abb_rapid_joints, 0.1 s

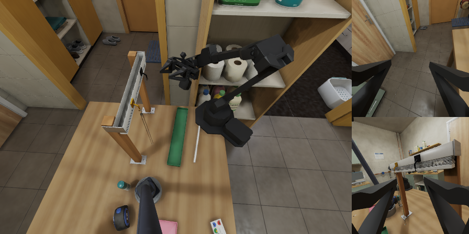R joints -8 -22 151 93 106 59, 228 -296 284, -4 98 21, 99 6 -10, 46. L joints -72 -51 145 64 87 66, 267 518 249, 86 -26 -45, -41 -86 -31, 66. Camera -108 -46 654, 40 -35 -85, -66 -75 0
T_ROB_R: MoveAbsJ [-8.1,-21.9,150.5,93.2,105.6,58.9], vmax, fine, tool0;
T_ROB_R: g_MoveTo 46.5;
T_ROB_L: MoveAbsJ [-72.1,-50.6,145.3,63.7,86.7,66.2], vmax, fine, tool0;
T_ROB_L: g_MoveTo 66.0;

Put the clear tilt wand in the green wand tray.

T_ROB_R: MoveAbsJ [7.5,-12.7,154.6,101.4,107.4,43.8], vmax, fine, tool0;
T_ROB_R: g_MoveTo 42.5;
